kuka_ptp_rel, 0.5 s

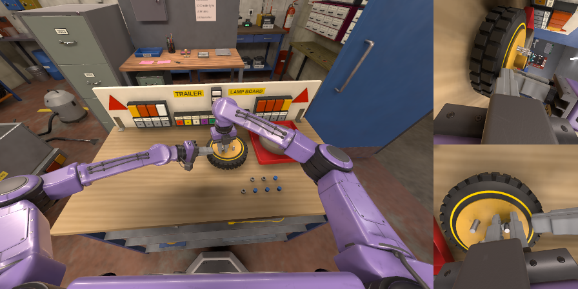R joints 81 17 104 79 -57 -124 -91, 541 -33 77, 0 0 -100, -25 97 0, 16. L joints 80 52 81 108 -49 -13 42, 542 24 67, 38 -85 -36, 15 -33 93, 0. Torso joints 734. Base. Head -1 48. Camera 127 -1 569, 67 -1 -74, -1 -100 0

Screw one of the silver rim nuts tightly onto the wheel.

R: PTP_REL {A1 7.91, A2 -0.77, A3 -10.93, A4 -2.08, A5 3.47, A6 10.03, A7 58.98}
R: GRIP(0.1)
L: PTP_REL {A1 -0.14, A2 -0.04, A3 0.05, A4 -0.06, A5 0.00, A6 0.03, A7 -0.11}
L: GRIP(0.1)
